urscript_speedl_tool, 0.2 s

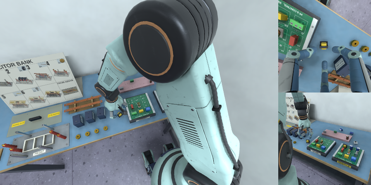R -130 626 274, 0 100 0, -96 0 -26, 47, tips 0 -32 146, 28 16 146, -27 16 146. Base. Camera 1489, 0 84 54, 100 0 0

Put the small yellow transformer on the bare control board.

speedl(in_tool([0.003, -0.005, 0.032, 0.00, 0.00, 0.00]), a=5)
rq_move(170)
set_thumb([0.000, 0.000, 0.000])
set_index([0.000, 0.000, 0.000])
set_middle([0.000, 0.000, 0.000])
set_base([0.002, 0.000, 0.00])
